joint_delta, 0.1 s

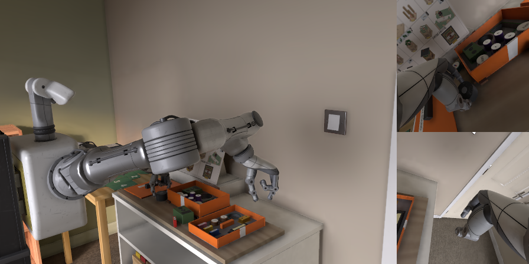R joints 115 102 -113 108 -103 64 -120, 549 -480 235, 0 0 -100, 87 -49 0, 16, tips 15 28 134, 16 74 135, 7 47 81, -11 44 71. L joints 50 56 -65 134 30 -86 82, 560 156 56, 1 0 -100, -100 7 -1, 31, tips 13 -17 134, 17 -81 135, 7 -47 79, -11 -44 70. Torso joints 628. Base. Camera -212 -1167 665, 59 78 -21, 79 -61 -4

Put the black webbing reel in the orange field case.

R500500500500500500500501t500500500i500500500m500500500r500500501 L512506498506510498506484t501484498i502515497m500500497r500500497 B500500500
